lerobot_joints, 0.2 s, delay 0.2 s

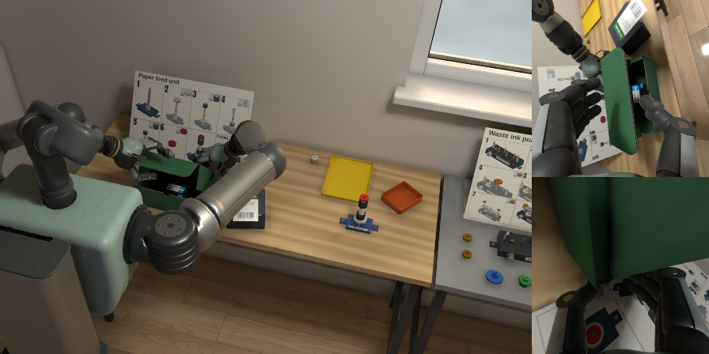R joints 90 25 -120 62 -28 36 52, 692 -76 51, 8 62 -78, -9 78 61, 24, tips 0 -22 145, 23 20 147, 0 20 147, -23 20 146. L joints 66 37 -56 133 -78 -32 142, 494 -2 228, 49 -54 -68, -70 23 -68, 55, tips 0 37 145, 23 -36 146, 0 -36 146, -23 -36 146. Torso joints 676. Base. Camera -678 -627 1430, 70 18 -69, 27 -96 2
{"right_j1.pos": 89.8, "right_j2.pos": 24.6, "right_j3.pos": -119.8, "right_j4.pos": 61.9, "right_j5.pos": -28.0, "right_j6.pos": 36.1, "right_j7.pos": 52.2, "right_grip.pos": 19, "right_thumb_x.pos": 0.0, "right_thumb_y.pos": -21.7, "right_thumb_z.pos": 145.0, "right_index_x.pos": 23.0, "right_index_y.pos": 20.2, "right_index_z.pos": 147.0, "right_middle_x.pos": 0.0, "right_middle_y.pos": 20.0, "right_middle_z.pos": 146.8, "right_ring_x.pos": -23.0, "right_ring_y.pos": 19.9, "right_ring_z.pos": 146.4, "left_j1.pos": 65.7, "left_j2.pos": 37.0, "left_j3.pos": -56.1, "left_j4.pos": 133.0, "left_j5.pos": -77.9, "left_j6.pos": -31.7, "left_j7.pos": 142.2, "left_grip.pos": 44, "left_thumb_x.pos": 0.0, "left_thumb_y.pos": 37.5, "left_thumb_z.pos": 144.9, "left_index_x.pos": 23.0, "left_index_y.pos": -35.6, "left_index_z.pos": 146.0, "left_middle_x.pos": 0.0, "left_middle_y.pos": -35.6, "left_middle_z.pos": 146.3, "left_ring_x.pos": -23.0, "left_ring_y.pos": -35.8, "left_ring_z.pos": 146.3, "t1.pos": 675.6, "forward.pos": 0.0, "left.pos": 0.0, "turn_left.pos": 0.0}

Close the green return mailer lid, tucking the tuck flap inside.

{"right_j1.pos": 89.7, "right_j2.pos": 24.7, "right_j3.pos": -119.5, "right_j4.pos": 61.9, "right_j5.pos": -28.1, "right_j6.pos": 36.0, "right_j7.pos": 52.0, "right_grip.pos": 19, "right_thumb_x.pos": 0.0, "right_thumb_y.pos": -21.9, "right_thumb_z.pos": 145.1, "right_index_x.pos": 23.0, "right_index_y.pos": 20.3, "right_index_z.pos": 146.9, "right_middle_x.pos": 0.0, "right_middle_y.pos": 20.2, "right_middle_z.pos": 146.8, "right_ring_x.pos": -23.0, "right_ring_y.pos": 20.0, "right_ring_z.pos": 146.3, "left_j1.pos": 89.7, "left_j2.pos": 27.4, "left_j3.pos": -72.7, "left_j4.pos": 119.2, "left_j5.pos": -83.6, "left_j6.pos": -13.2, "left_j7.pos": 160.0, "left_grip.pos": 45, "left_thumb_x.pos": 0.0, "left_thumb_y.pos": 38.7, "left_thumb_z.pos": 144.8, "left_index_x.pos": 23.0, "left_index_y.pos": -35.7, "left_index_z.pos": 146.0, "left_middle_x.pos": 0.0, "left_middle_y.pos": -35.8, "left_middle_z.pos": 146.4, "left_ring_x.pos": -23.0, "left_ring_y.pos": -36.0, "left_ring_z.pos": 146.4, "t1.pos": 676.3, "forward.pos": -0.1, "left.pos": 0.1, "turn_left.pos": 0.0}
